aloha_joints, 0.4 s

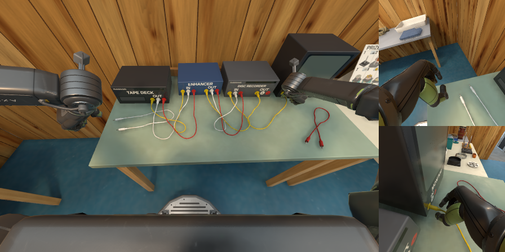R joints 95 51 -121 70 -129 63 -36, 627 -510 859, 51 -3 -86, -6 -100 0, 7, tips 15 31 124, 16 62 125, 6 43 74, -10 40 65, -21 40 59. L joints 133 54 -134 135 -103 104 -1, 385 338 979, 39 7 -92, 19 -98 0, 7, tips 17 -31 106, 18 -63 108, 6 -44 74, -10 -40 66, -22 -39 60. Torso joints 369. Base. Head 0 54. Camera 96 0 1328, 59 0 -81, 0 -100 0
[2.326, 0.951, -2.331, 2.349, -1.796, 1.812, -0.021, 0.07, 0.017, -0.031, 0.106, 0.018, -0.063, 0.108, 0.006, -0.044, 0.074, -0.010, -0.040, 0.066, -0.022, -0.039, 0.060, 1.662, 0.885, -2.115, 1.229, -2.249, 1.102, -0.633, 0.07, 0.015, 0.031, 0.124, 0.016, 0.062, 0.125, 0.006, 0.043, 0.074, -0.010, 0.040, 0.065, -0.021, 0.040, 0.059, 0.369, 0.000, 0.000, 0.000, 0.001, 0.941]

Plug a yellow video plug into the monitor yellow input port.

[2.327, 0.951, -2.331, 2.349, -1.796, 1.812, -0.021, 0.07, 0.017, -0.032, 0.106, 0.018, -0.063, 0.107, 0.006, -0.044, 0.074, -0.010, -0.040, 0.066, -0.022, -0.039, 0.060, 1.655, 0.880, -2.115, 1.223, -2.250, 1.102, -0.625, 0.08, 0.015, 0.030, 0.124, 0.015, 0.063, 0.125, 0.006, 0.043, 0.074, -0.010, 0.040, 0.065, -0.021, 0.039, 0.060, 0.369, 0.000, 0.000, 0.000, -0.001, 0.941]
